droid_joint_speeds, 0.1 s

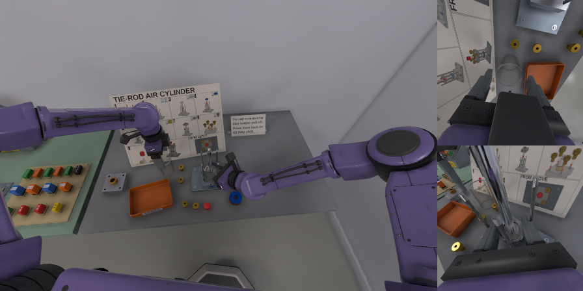R joints 98 17 43 107 -38 37 123, 489 78 72, 50 74 -46, 83 -56 0, 48. L joints 116 49 45 102 -56 -75 -15, 504 264 106, 0 0 -100, -98 -19 0, 74. Torso joints 823. Base. Head 6 51. Camera 126 8 683, 62 6 -78, 10 -99 0

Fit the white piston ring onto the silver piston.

[-0.05, -0.01, 0.01, -0.04, -0.03, 0.00, 0.00, 0.60, 0.00, 0.00, 0.00, 0.00, 0.00, 0.00, 0.00, 0.21, 0.000, 0.000, 0.000, 0.00, 0.00, 0.00]
